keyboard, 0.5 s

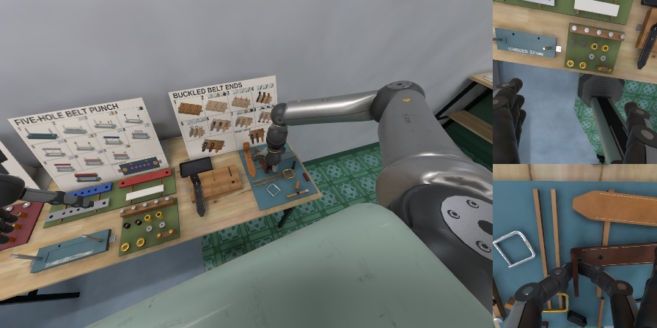R 113 655 446, 0 100 3, -38 -3 93, 0, tips 0 -7 144, 23 98 133, 0 9 146, -23 97 134. L -443 361 120, 0 100 0, 93 0 37, 126, tips 0 76 145, 23 -74 147, 0 -74 147, -23 -74 147. Base. Head -22 54. Camera 708, 0 81 59, 100 0 0

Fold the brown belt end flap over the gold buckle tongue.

R> a1 r29 w3 index 0 -8 6 ring 0 -10 7
